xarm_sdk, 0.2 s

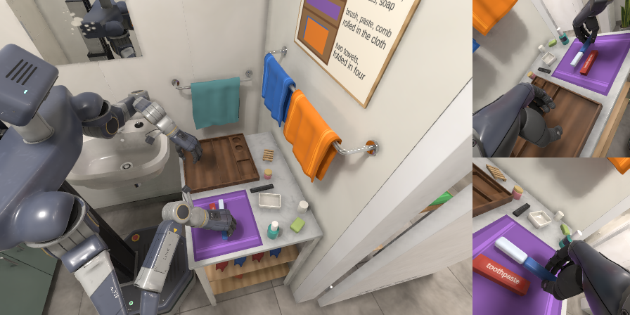R 464 -155 57, 12 0 -99, 99 0 12, 16, tips 15 29 125, 21 60 126, 4 59 125, -12 58 121, -28 56 109. L 373 142 133, 0 0 -100, -87 49 0, 35, tips 15 -22 124, 21 -71 125, 4 -72 125, -12 -73 121, -27 -75 109. Base. Camera 429 -530 850, 15 66 -74, 97 -23 -1
right.set_servo_cartesian([464.0, -155.1, 56.6, 172.8, -0.2, 90.3])
right.set_gripper_position(139)
right.move_thumb(15.1, 28.9, 124.9)
right.move_index(20.9, 60.0, 125.8)
right.move_middle(4.4, 59.2, 124.9)
right.move_ring(-12.0, 57.7, 121.1)
right.move_little(-28.1, 56.1, 109.4)
left.set_servo_cartesian([373.1, 141.9, 132.6, -179.8, -0.1, -119.5])
left.set_gripper_position(308)
left.move_thumb(15.0, -21.9, 124.1)
left.move_index(20.7, -71.4, 125.1)
left.move_middle(3.8, -71.9, 125.3)
left.move_ring(-12.5, -72.5, 121.4)
left.move_little(-27.3, -74.8, 109.2)
base.move(0.0, 0.0, 0.0)

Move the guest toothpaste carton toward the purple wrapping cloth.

right.set_servo_cartesian([463.9, -150.0, 53.0, 172.9, -0.4, 90.4])
right.set_gripper_position(5)
right.move_thumb(15.1, 41.9, 121.9)
right.move_index(20.2, 52.8, 123.8)
right.move_middle(4.3, 56.2, 123.7)
right.move_ring(-12.0, 56.7, 120.1)
right.move_little(-28.0, 56.0, 109.4)
left.set_servo_cartesian([371.2, 143.1, 132.9, -179.9, -0.1, -119.8])
left.set_gripper_position(310)
left.move_thumb(15.1, -21.6, 124.2)
left.move_ring(-12.5, -72.7, 121.4)
left.move_little(-27.3, -74.6, 109.3)
